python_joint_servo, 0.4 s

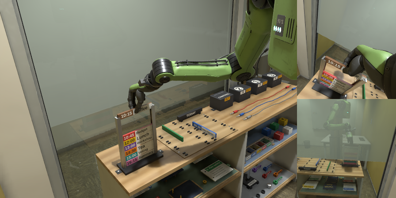R joints -7 38 110 -74 74, 458 -413 254, 21 0 -98, 55 -82 12, 3, tips 15 38 124, 23 57 125, 6 56 126, -10 39 58. Torso joints 900. Base. Camera 402 494 698, 0 -91 -41, -100 3 -7
arm.servo_j([-0.128, 0.663, 1.925, -1.293, 1.290])
arm.gripper.move(0.003)
arm.move_thumb(0.015, 0.038, 0.124)
arm.move_index(0.023, 0.057, 0.125)
arm.move_middle(0.006, 0.056, 0.126)
arm.move_ring(-0.010, 0.039, 0.058)
torso.move(0.900)
base.move(0.000, 0.000, 0.000)

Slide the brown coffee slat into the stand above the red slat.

arm.servo_j([-0.126, 0.668, 1.928, -1.297, 1.292])
arm.gripper.move(0.000)
arm.move_thumb(0.016, 0.053, 0.119)
arm.move_index(0.022, 0.049, 0.123)
arm.move_middle(0.006, 0.049, 0.123)
arm.move_ring(-0.010, 0.040, 0.057)
torso.move(0.889)
